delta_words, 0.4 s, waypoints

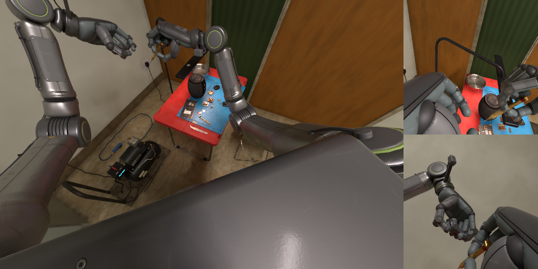R -185 291 551, -73 68 4, -64 -71 30, 0, tips 21 43 128, 22 65 130, 8 54 74, -13 52 67, -26 50 61. L -260 281 531, 68 73 -12, -5 -12 -99, 10, tips 21 -36 128, 21 -76 130, 7 -52 88, -12 -48 79, -25 -47 71. Camera 654, 0 85 52, 100 0 0

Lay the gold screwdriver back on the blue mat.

R left 32 down 2 near 17 ccw 3 tipleft 1t502510495i502491495m500499501r501500500l500500501 L up 2 away 3 tipaway 1 open 1t500500500i500500500m500500500r500500500l500500500
